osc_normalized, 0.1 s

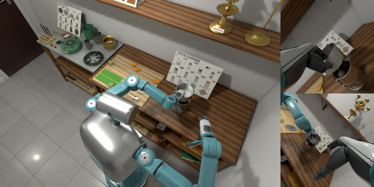R 381 -360 417, 23 13 -97, 84 48 26, 96, tips 15 -12 123, 21 106 124, 4 106 125. L 583 -111 238, 36 9 -93, -92 -9 -37, 0, tips 16 -40 123, 21 -52 125, 5 -52 125. Base. Camera -68 -402 1296, 37 42 -83, 70 -71 -5

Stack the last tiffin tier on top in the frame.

[0.000, 0.000, 0.000, 0.000, 0.000, 0.000, -1.00, 0.000, 0.000, 0.000, 0.000, 0.000, 0.000, 0.000, 0.000, 0.000, 0.017, 0.014, -0.010, 0.000, 0.000, 0.000, 1.00, 0.000, 0.000, 0.000, 0.000, 0.000, 0.000, 0.000, 0.000, 0.000, 0.000, 0.000, 0.000]
